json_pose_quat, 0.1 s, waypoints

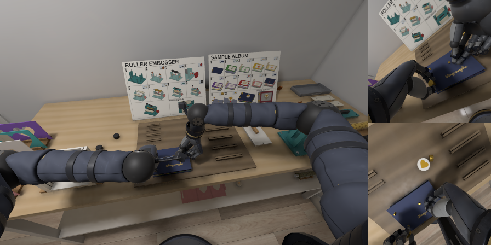R 446 -48 53, -22 68 -70, 21 -66 -72, 0, tips 15 42 124, 23 51 125, 6 51 125, -9 41 61, -21 40 55. L 415 50 64, 0 0 -100, -100 -5 0, 11, tips 16 -32 124, 25 -56 126, 6 -59 125, -10 -42 56, -22 -42 51. Base. Head -10 46. Camera 129 -12 574, 69 -12 -72, -17 -98 0
{"right": {"position": [0.446, -0.048, 0.053], "rotation": [0.384, -0.910, -0.141, 0.062], "gripper": 0.000, "thumb": [0.015, 0.042, 0.124], "index": [0.023, 0.051, 0.125], "middle": [0.006, 0.051, 0.125], "ring": [-0.009, 0.041, 0.061], "little": [-0.021, 0.040, 0.055]}, "left": {"position": [0.415, 0.050, 0.064], "rotation": [0.001, 0.724, -0.690, 0.002], "gripper": 0.011, "thumb": [0.016, -0.032, 0.124], "index": [0.025, -0.056, 0.126], "middle": [0.006, -0.059, 0.125], "ring": [-0.010, -0.042, 0.056], "little": [-0.022, -0.042, 0.051]}, "base": [0.000, 0.000, 0.000], "head": [-0.175, 0.799]}

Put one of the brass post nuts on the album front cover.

{"right": {"position": [0.446, -0.049, 0.046], "rotation": [0.386, -0.909, -0.143, 0.063], "thumb": [0.016, 0.045, 0.123], "index": [0.023, 0.047, 0.124], "middle": [0.006, 0.049, 0.124], "ring": [-0.010, 0.041, 0.061], "little": [-0.021, 0.040, 0.054]}, "left": {"position": [0.415, 0.050, 0.062], "rotation": [0.000, 0.724, -0.690, -0.001], "gripper": 0.001, "thumb": [0.017, -0.045, 0.120], "index": [0.022, -0.050, 0.123], "middle": [0.006, -0.051, 0.121], "little": [-0.021, -0.042, 0.051]}}
